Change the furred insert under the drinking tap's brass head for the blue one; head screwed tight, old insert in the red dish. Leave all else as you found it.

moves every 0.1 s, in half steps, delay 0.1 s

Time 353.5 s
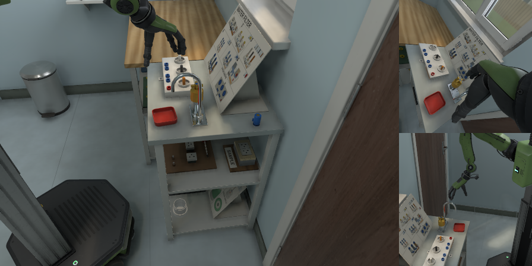C544 R473605439500600500567500574096t515488623i521606624m504606625r487607622e478494388

B509501537
R500500497 B506501528
B504501518
R499500496 B502500507
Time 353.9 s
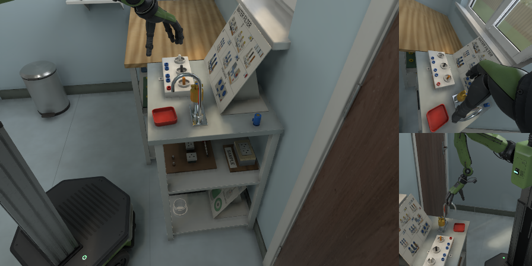C544 R471606454500600500559500581096t515488623i521606624m504606625r487607622e482494405

hold
hold
hold
hold
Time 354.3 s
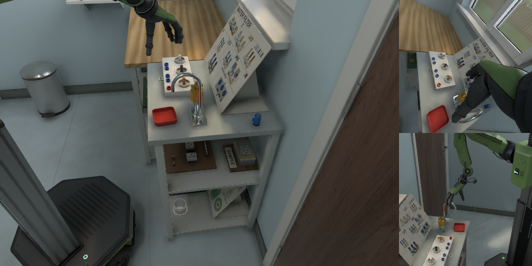C544 R471606454500600500558500581096t515488623i521606624m504606625r487607622e482494407

hold
hold
Ri501500500r500494501
Ri502500500m501500500r500467498
Rm502500500r502439474
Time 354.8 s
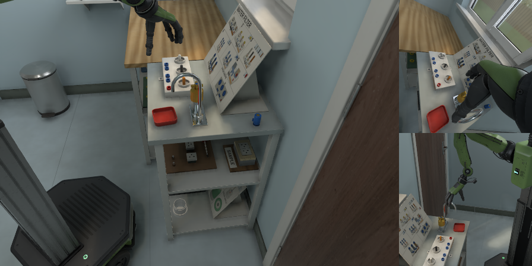C544 R471606454500600500558500581096t515488623i521606624m504606625r487605622e482494406

Ri502500500m502500500r502447453
Rr504473452
Rr501494475
hold
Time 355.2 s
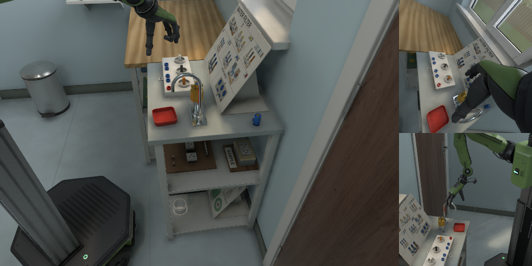C544 R471606454500600500558500581096t515488623i524605624m506606625r490541578e482494406

Rr500500495
R502500496502502499500t500507501i500490501m500492500
R508500485502504496500t500512501i500485501m500488500
R517500473506508495500t500513501i500487500m500488500
